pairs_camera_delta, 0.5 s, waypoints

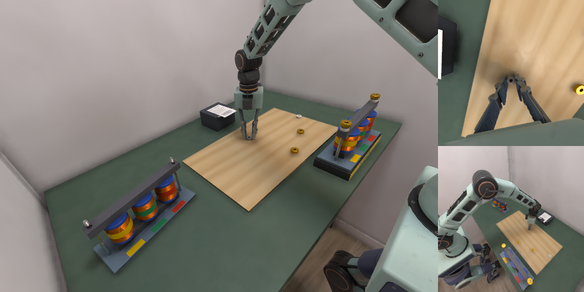R 119 -47 822, 9 81 57, 97 6 -23, 21. Base. Camera 1276, -9 -82 -57

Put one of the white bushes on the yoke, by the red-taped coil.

position x=-3 y=-19 z=-15 grip=-5 | base forward=+0 left=+0 turn_left=+0.0
